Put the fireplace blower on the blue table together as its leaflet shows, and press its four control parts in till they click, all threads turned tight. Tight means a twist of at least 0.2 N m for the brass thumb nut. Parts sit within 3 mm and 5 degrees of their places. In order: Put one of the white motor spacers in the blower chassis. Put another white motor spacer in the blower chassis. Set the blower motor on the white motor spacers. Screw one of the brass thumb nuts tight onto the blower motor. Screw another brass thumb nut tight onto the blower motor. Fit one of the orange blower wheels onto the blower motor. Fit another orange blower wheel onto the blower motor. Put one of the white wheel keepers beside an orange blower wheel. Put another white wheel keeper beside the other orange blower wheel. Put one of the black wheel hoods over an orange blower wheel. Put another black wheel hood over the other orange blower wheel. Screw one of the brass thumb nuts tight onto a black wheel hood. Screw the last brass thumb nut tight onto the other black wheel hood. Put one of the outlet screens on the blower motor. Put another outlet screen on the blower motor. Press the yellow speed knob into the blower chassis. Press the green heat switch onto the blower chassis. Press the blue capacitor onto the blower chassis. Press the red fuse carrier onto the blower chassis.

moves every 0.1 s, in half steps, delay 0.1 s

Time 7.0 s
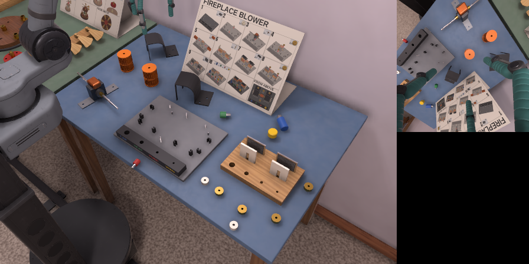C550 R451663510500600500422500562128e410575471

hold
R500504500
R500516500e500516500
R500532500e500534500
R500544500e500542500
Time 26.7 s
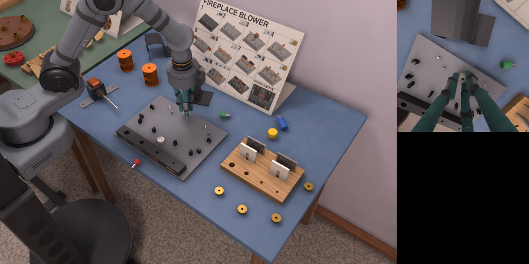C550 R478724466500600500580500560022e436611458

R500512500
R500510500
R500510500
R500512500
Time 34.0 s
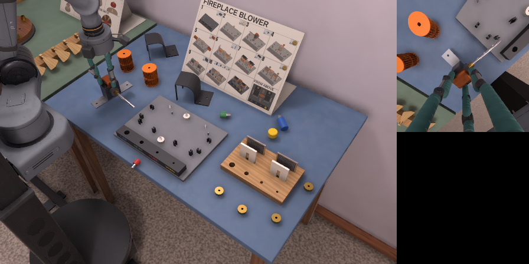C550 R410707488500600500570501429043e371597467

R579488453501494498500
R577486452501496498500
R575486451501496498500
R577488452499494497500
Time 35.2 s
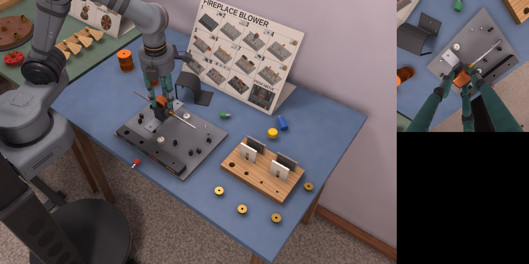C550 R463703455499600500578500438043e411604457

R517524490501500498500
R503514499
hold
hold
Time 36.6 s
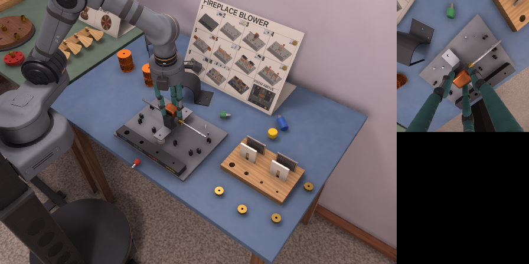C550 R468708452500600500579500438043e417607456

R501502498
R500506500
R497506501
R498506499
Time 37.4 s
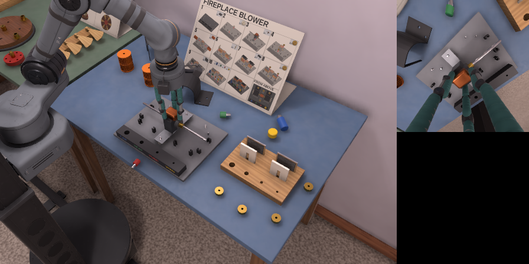C550 R469712452500600500579500439043e419609455

hold
hold
R498498499500500500515
hold
hold
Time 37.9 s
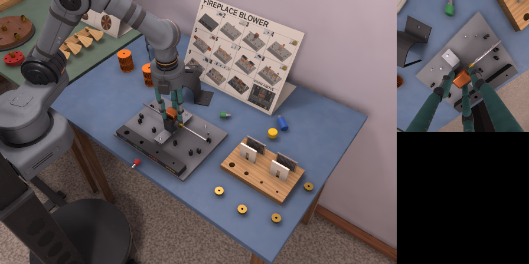C550 R469712452500600499579500439045e419609456

hold
hold
hold
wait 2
R502474501
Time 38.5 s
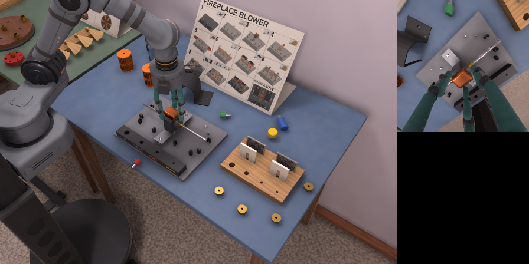C550 R468712452500600499579500439058e419609456

R504450495500496500500
R523454462500482500500
R543474429502462501484
R555496410502434501500
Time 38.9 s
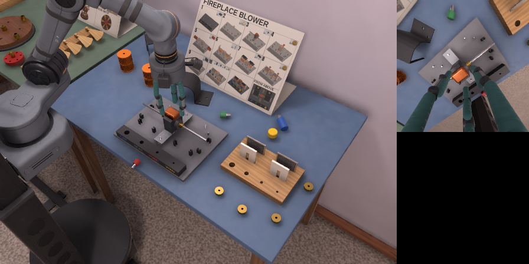C550 R470704449501600499583499443058e418606454

R553512410502412501500
R545518419500402500500
R542518427501400498500
R540518432501400498500
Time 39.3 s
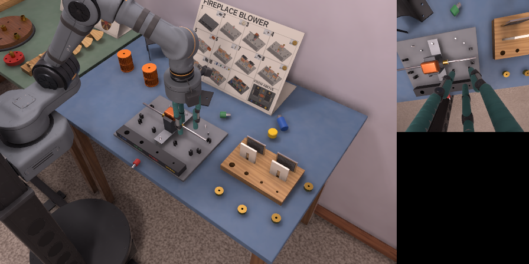C550 R480704432499600500600501491042e430609443

R538518436501400498500
R538520436500400500500
R539520434500402500500
R543524429501402498500
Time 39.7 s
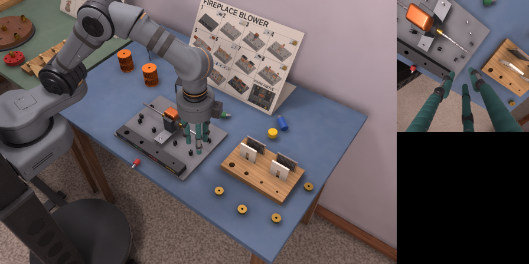C550 R489708417500600500578500563042e440613432

R545530426501402498500
R548538418501414498500
R548546418501430498500
R533548442501458498500
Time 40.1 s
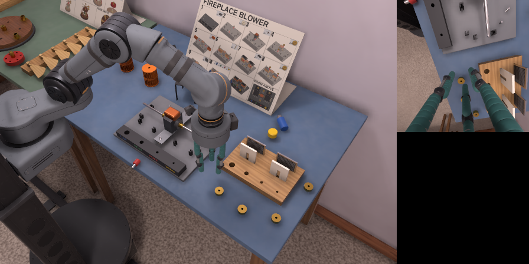C550 R500716399499600499508501600042e451620418

R518544473501484498500
R507524494
hold
hold
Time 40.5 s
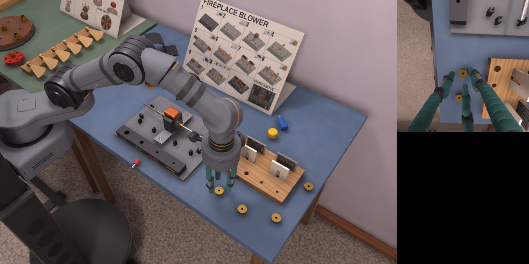C550 R505724390499600500488500599042e457627411

hold
hold
hold
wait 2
R500518500
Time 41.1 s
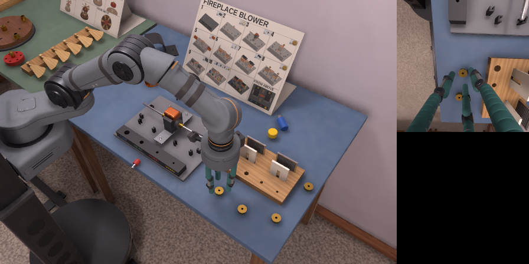C550 R505724390500600500489500599042e457627411

R500534500
R502540501
R502534501501500498472
R500522500
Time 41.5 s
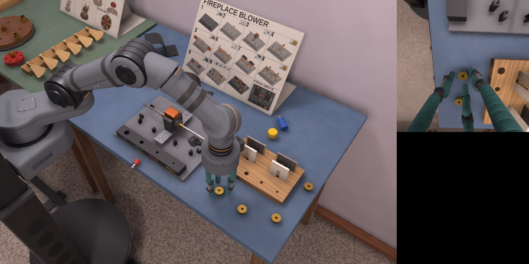C550 R505730390500600500489500599042e458630410

R500508500
R500502500
hold
hold
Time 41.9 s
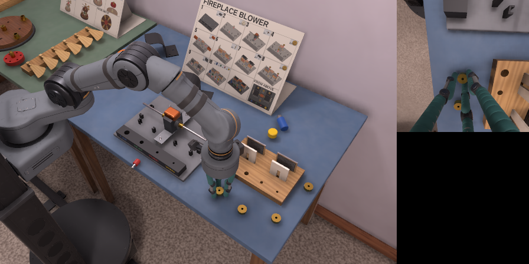C550 R505733390500600500489500599027e459631410

hold
hold
R497474503
R488450512500494500500
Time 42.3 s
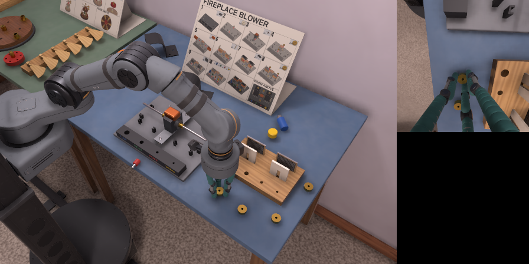C550 R505733390500600500489500599024e459631410

R461442540500472500500
R434448568499448502500
R425458579499424502500
R427468575499408502500
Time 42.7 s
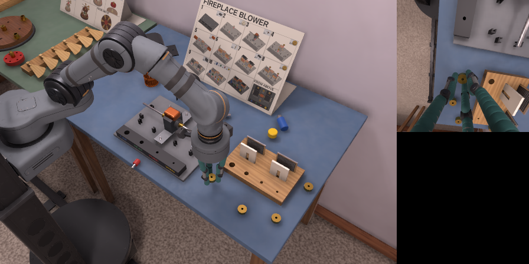C550 R500723396502600500474500597024e450619418

R432478569498404504500e444456555
R435482566500402504500e448466550
R434482568500400504500
R434482568499402502500
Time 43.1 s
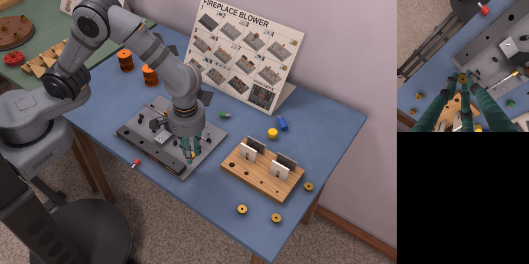C550 R482716414501600500414501551024e437609430

R428486574499404502500
R423490580501410503500
R426506577501434503500
R436526564499460502500
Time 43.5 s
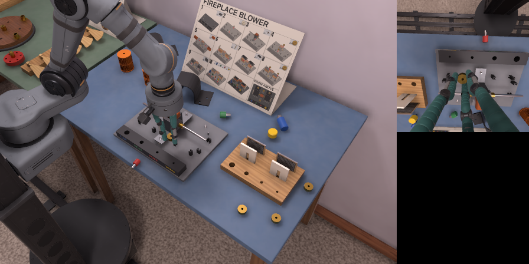C550 R466713430502600500402501481024e423601440

R463540536499480502500
R488542512
R500528500
hold
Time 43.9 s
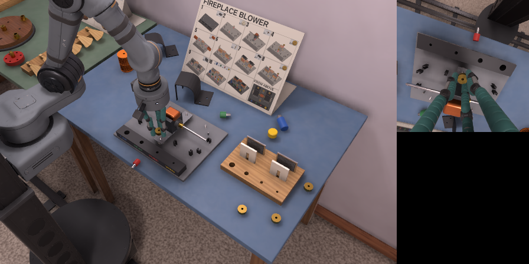C550 R457721439501600499407500463024e421602445

hold
hold
hold
hold
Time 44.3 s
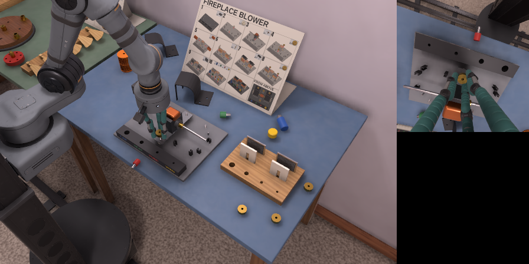C550 R457722439501600500407500463024e422602445

hold
hold
R499500502502500501500
R499502502
R500506500
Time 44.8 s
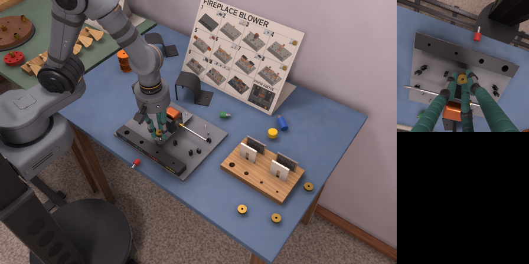C550 R457722439500600500407500463024e422602445

R500510500
R500512500
R500512500
R500510500
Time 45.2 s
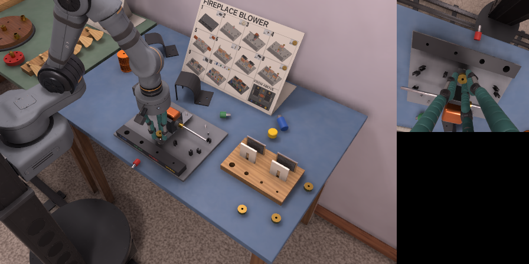C550 R457724439500600500407500463024e424603444

R500510500500500500500
hold
R500500500
hold
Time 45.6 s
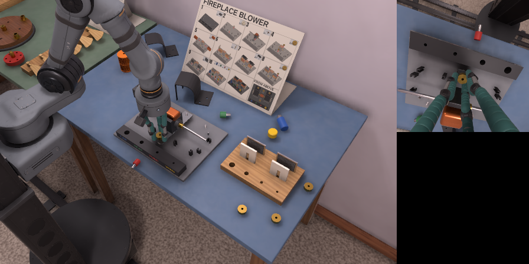C550 R457726439500600500407500463024e425604444

hold
hold
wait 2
R502500501500544500500
R502500501499590502500
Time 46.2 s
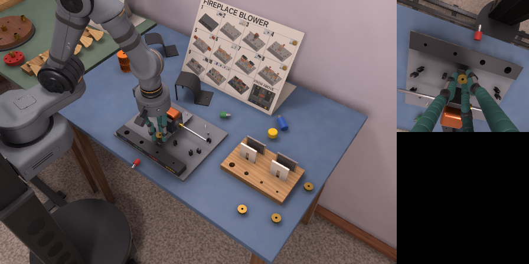C550 R457726439500600500407500463024e425603444

R500500500500606500500
R500500500500606500500
R500500500499606502500
R500500500499606502500
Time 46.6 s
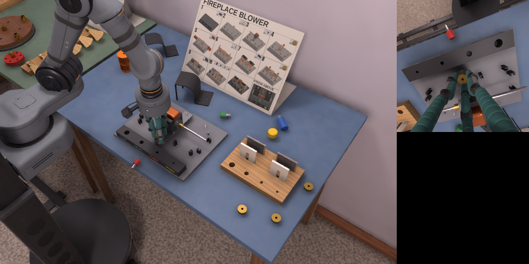C550 R457726439500600500406500535024e424604445

R500500500499606502500
R500500500499606502500
R500500500499606502500
R500500500499606502500
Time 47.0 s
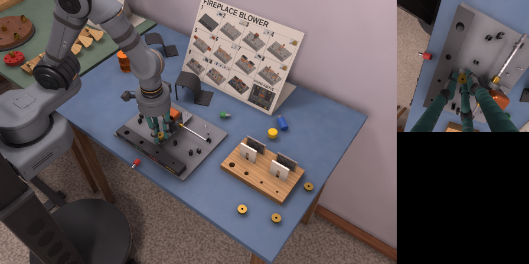C550 R457726439500600500461500592024e424605446

R500500500499606502500
R498502499499606502500
R498502499499606502500
R498502499499606502500
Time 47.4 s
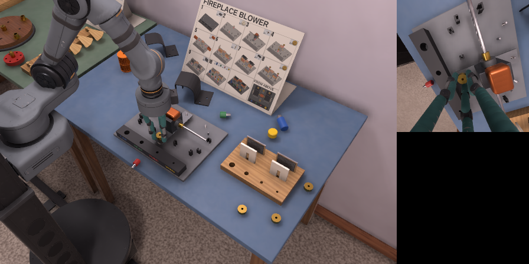C550 R457726439500600501540499592024e423606446

R498502499499606502500
R498502499499606502500
R498502499498606504500
R497502501498608504500
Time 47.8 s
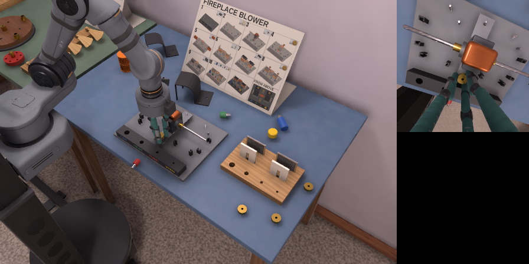C550 R458726439500600501594499534024e422607447

R497502501499606502500
R497502501497606501500
R497502501497606501500
R497502501499606502500
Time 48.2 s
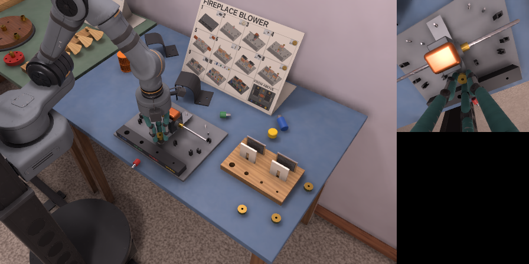C550 R458726439500600500589500455024e421608447

R499502502499606502500
R499502502499606502500
R499502502499608502500
R499502502499600502500
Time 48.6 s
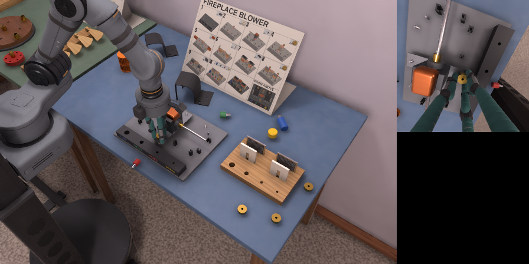C550 R457726439500600501528500404024e420608448

R499502502499560502500
R499502502499520502500
hold
R499502502499500502500
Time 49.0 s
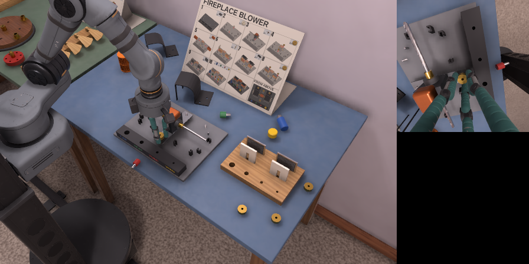C550 R457726439500600500481500402024e420609448

hold
hold
R500500500
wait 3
R500500500500500500510
R500500500500500500506
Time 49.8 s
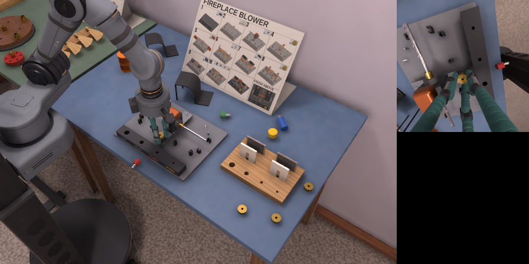C550 R457726439500600500481500402024e420609448

hold
hold
R500500500500498500500
R500502500500462500500
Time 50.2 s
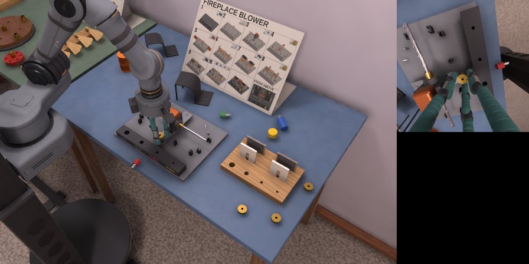C550 R457726439500600500480500402031e420609448

R499502502500418500500
R501502503500396500500
R500502500500392500500
R500500500502392501500
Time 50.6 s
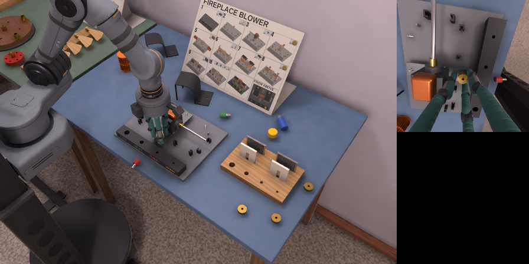C550 R457726439500600500531500405031e421608448

R500500500502392501500
R500500500500392500500
R500500500501392498500
R500500500503390499500
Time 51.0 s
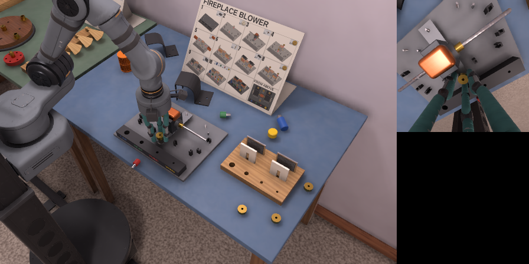C550 R457726439500600500591500459031e422608448

R501500498502390501500
R500500500500392500500
R500500500500392500500
R500500500502392501500
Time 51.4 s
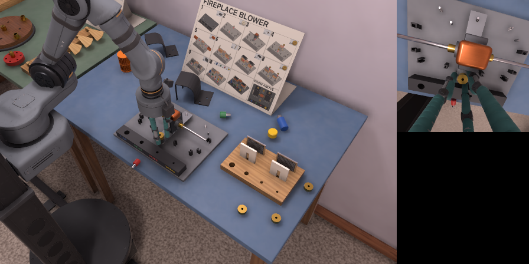C550 R457726439500600500592500540031e423607447

R500500500502392501500
R500500500503392499500
R500500500503390499500
R500500500500390500500
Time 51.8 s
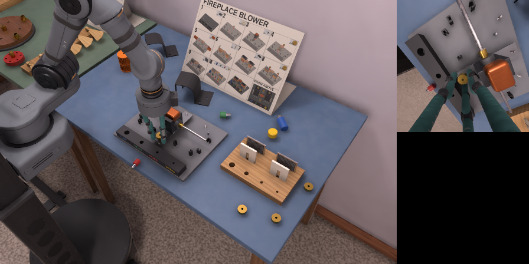C550 R457726439500600500533500595031e424606446

R500500500500392500500
R500500500500392500500
R500500500502392501500
R500500500502392501500
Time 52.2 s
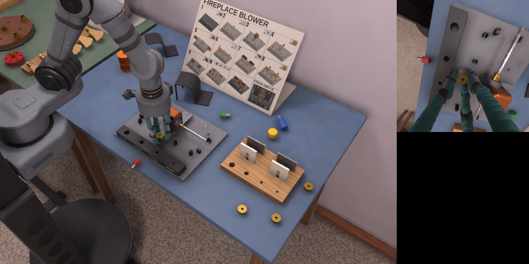C550 R457726439500600500452500588031e425604445

R500500500500390500500
R500500500500390500500
R500500500502392501500
R501500498502392501500e502498496
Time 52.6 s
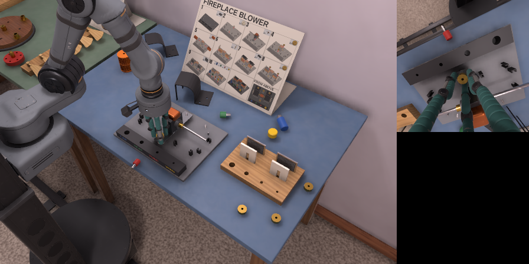C550 R457726439500600500405500533031e426604444

R500500500500394500490
R499500502501428498500
hold
R501500498500496500500
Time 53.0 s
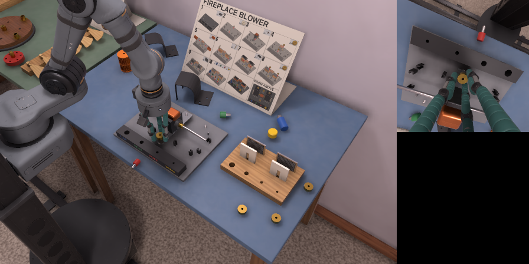C550 R457726440500600500412500453027e427603443

R500500500
R500500500500502500493
R500500500500504500504
R500500500500540500500
